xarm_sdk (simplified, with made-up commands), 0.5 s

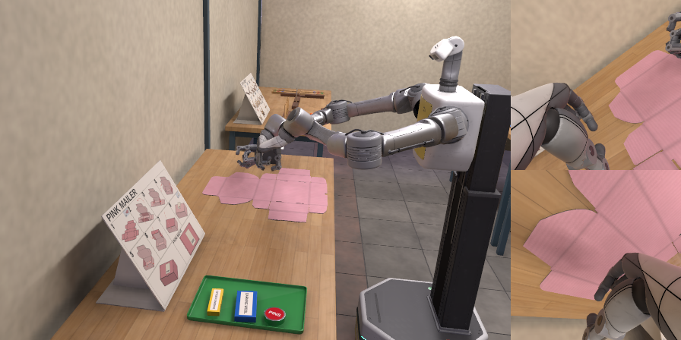R 870 -57 113, 95 25 -20, -30 49 -82, 10, tips 17 32 122, 18 71 124, 6 47 80, -11 44 71. L 703 200 165, 0 0 -100, -100 -1 0, 11, tips 17 -32 122, 18 -70 124, 7 -47 80, -11 -43 71. Base. Camera 523 1815 784, 13 -92 -36, -99 -15 3
right.set_servo_cartesian([870.0, -57.4, 112.9, -103.8, 32.8, -82.7])
right.set_gripper_position(86)
right.move_thumb(16.7, 32.3, 122.1)
right.move_index(17.9, 70.5, 124.0)
right.move_middle(6.4, 47.3, 80.0)
right.move_ring(-11.2, 43.9, 71.0)
left.set_servo_cartesian([702.8, 199.7, 165.0, 180.0, -0.2, -89.2])
left.set_gripper_position(87)
left.move_thumb(16.6, -31.8, 122.1)
left.move_index(18.2, -70.1, 123.9)
left.move_middle(6.7, -47.1, 80.0)
left.move_ring(-11.1, -43.3, 71.5)
base.move(0.0, 0.0, 0.0)

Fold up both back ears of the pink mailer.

right.set_servo_cartesian([818.8, -147.6, 73.9, -162.1, 31.1, -151.6])
right.set_gripper_position(87)
right.move_thumb(16.5, 33.0, 122.1)
right.move_index(17.6, 70.0, 123.8)
right.move_middle(6.3, 47.6, 80.2)
right.move_ring(-11.1, 44.0, 71.0)
left.set_servo_cartesian([702.8, 199.3, 165.1, 180.0, -0.2, -89.2])
left.set_gripper_position(88)
left.move_thumb(16.4, -31.8, 122.1)
left.move_index(18.0, -70.3, 123.5)
left.move_middle(6.7, -47.1, 80.1)
left.move_ring(-11.1, -43.3, 71.6)
base.move(0.2, -0.2, 0.0)
